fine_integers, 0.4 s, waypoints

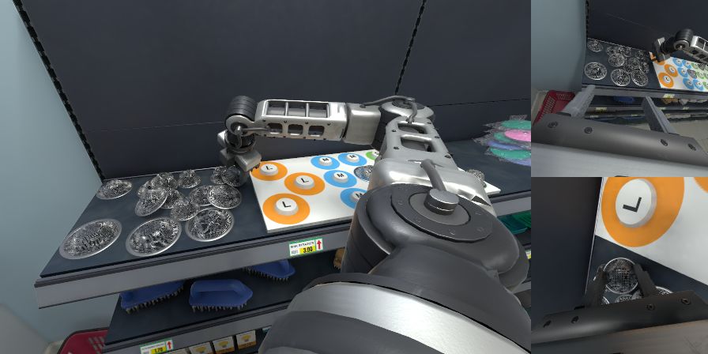R 432 -473 1052, 37 -28 -89, -88 19 -43, 49. L 374 -5 1247, 38 -73 -57, -84 -53 12, 83. Base. Head -58 33. Camera 87 -76 1373, 45 -71 -54, -85 -53 0
43155,-47287,105242,-17937,23192,-6949,4907,37385,-519,124673,21218,-10904,10182,8322,0,0,0,-10111,5756

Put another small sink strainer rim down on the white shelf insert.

42749,-47779,108143,-17937,23181,-6953,3893,37387,-491,124672,21218,-10904,10182,8322,-1,-2,-4,-10109,5756
